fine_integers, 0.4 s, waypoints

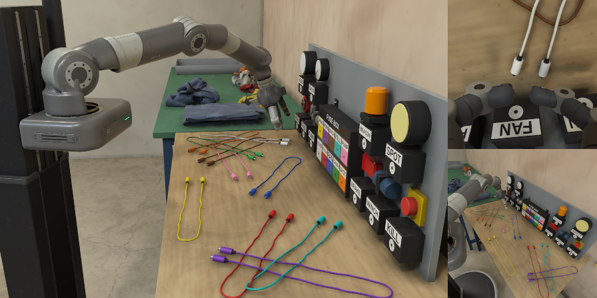R 571 643 74, 32 5 -94, -3 100 5, 16, tips 0 -21 158, 30 122 159, 0 18 160, -30 122 159. Base. Camera 677 -1106 573, -18 93 -32, 98 18 -1
57105,64342,7388,-323,28097,713,1556,0,-2082,15796,3035,12242,15907,0,1804,15983,-3034,12241,15908,0,0,0

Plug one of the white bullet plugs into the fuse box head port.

56438,64601,1576,830,27973,605,1559,0,-2003,15724,3034,12493,15676,0,1861,16021,-3034,12493,15675,-1,0,0
